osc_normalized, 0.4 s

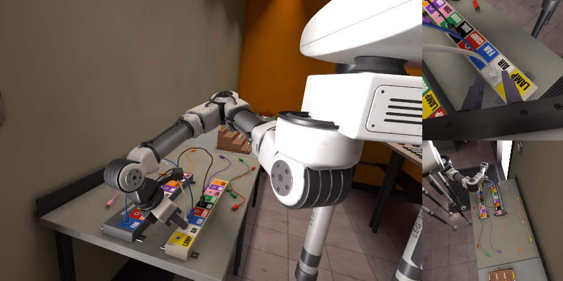R 491 -149 64, -46 -45 -77, -70 72 0, 32. Base. Camera 401 374 449, 4 -96 -27, -99 -6 8

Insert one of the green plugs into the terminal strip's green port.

[0.198, 0.140, 0.324, 0.119, -0.123, -0.139, 0.42, 0.000, 0.000, 0.000]
